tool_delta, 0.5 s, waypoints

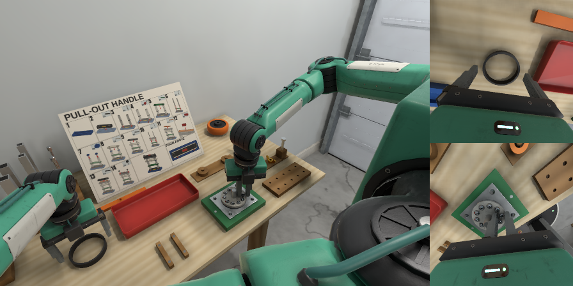R 77 546 508, 0 100 0, 99 0 12, 16. L -348 561 351, 1 100 1, 80 -1 60, 106. Base. Camera 598, -1 58 82, 100 2 0

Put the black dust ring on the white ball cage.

R506501451500500499505 L500499513500500500460 B500500500
